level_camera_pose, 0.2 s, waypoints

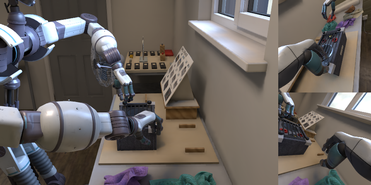R 36 553 925, 32 88 34, 60 -47 65, 36, tips 21 29 153, 34 86 155, 9 86 154. L -97 569 1360, 2 100 -2, -66 3 75, 28, tips 21 -34 153, 34 -82 154, 9 -82 154. Base. Camera 1588, -1 37 93, 100 3 0
R509638481532588534560453565036t500500500i500500500m500500500 L476642590502600498434503575028t500500500i500500500m500500500 B500500500

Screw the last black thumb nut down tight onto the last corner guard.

R509638481532589533560454565037t500499500i500501500m500501501 L476644590503600499420503560028i500499500m500499499
